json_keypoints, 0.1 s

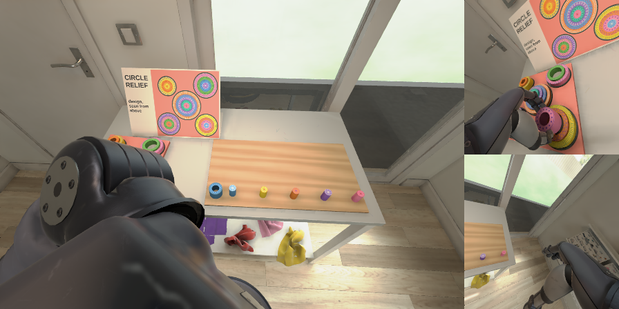R 499 -101 450, 0 0 -100, 100 0 0, 96, tips 15 -12 123, 21 106 124, 4 106 125, -13 107 122, -28 104 102. L 80 610 99, 2 -1 -100, -34 -94 0, 43, tips 15 -17 124, 24 -75 125, 6 -74 125, -10 -43 56, -22 -42 51. Base. Head 49 52. Camera 99 57 713, 40 47 -79, 75 -66 0
{"right": {"points": [498.7, -100.4, 569.8, 440.6, -100.5, 449.8, 556.6, -100.5, 449.8], "thumb": [15.0, -11.9, 123.1], "index": [21.1, 105.6, 124.2], "middle": [4.0, 106.2, 125.3], "ring": [-12.5, 106.7, 121.6], "little": [-28.2, 104.4, 102.2]}, "left": {"points": [77.5, 611.2, 218.5, 69.0, 580.6, 98.6, 90.1, 639.5, 98.4], "thumb": [15.4, -16.7, 124.2], "index": [23.9, -74.7, 125.2], "middle": [6.1, -73.8, 125.1], "ring": [-10.0, -43.1, 55.5], "little": [-21.9, -41.7, 50.8]}, "base": [0.0, 0.0, 0.000], "head": [0.856, 0.906]}

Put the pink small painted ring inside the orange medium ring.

{"right": {"points": [498.4, -100.6, 569.8, 440.4, -100.6, 449.8, 556.4, -100.6, 449.8]}, "left": {"points": [76.9, 610.5, 214.4, 71.3, 586.7, 94.5, 86.6, 632.1, 94.3], "thumb": [17.4, -37.8, 120.1], "index": [22.6, -63.4, 123.2], "middle": [5.9, -65.0, 122.1], "ring": [-10.2, -43.0, 55.6], "little": [-21.4, -41.2, 51.2]}, "base": [0.0, 0.1, 0.000]}
